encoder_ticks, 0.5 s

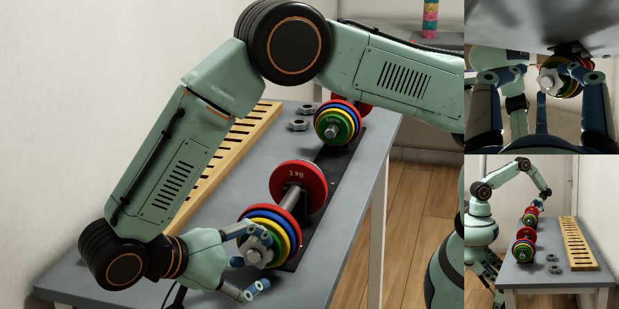R joints -38 51 83 -20 101 118, 303 178 73, -48 -75 -46, 54 -66 52, 58, tips 0 -36 146, 32 18 146, -34 19 146. Torso joints 245. Base. Camera 1 927 635, 36 -83 -42, -93 -37 -6
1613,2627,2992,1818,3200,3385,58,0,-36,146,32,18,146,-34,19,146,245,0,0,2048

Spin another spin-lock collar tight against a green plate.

1621,2618,3007,1812,3190,3383,0,0,-8,135,-3,-2,128,3,-1,128,245,0,0,2048
